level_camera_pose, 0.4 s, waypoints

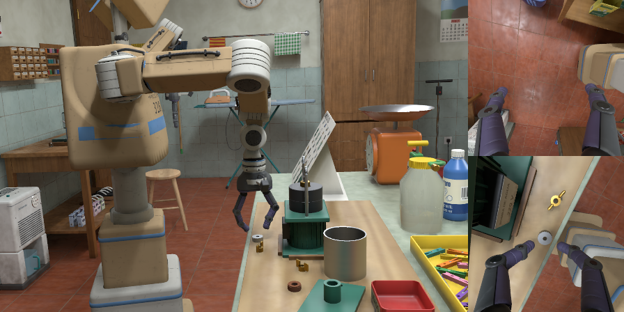R 37 414 1169, 0 100 0, -97 0 -25, 37, tips 0 -27 146, 0 26 146. L -270 239 2062, 0 100 0, 15 0 -99, 126, tips 0 75 146, 0 -74 147. Base. Camera 470, -1 19 98, 100 5 0
R509603542500600500403500475037t500500500i500500500 L432560765500600500515500401126t500500500i500500500 B500500500

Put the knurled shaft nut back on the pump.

R510608542500600500403500476038i500501500
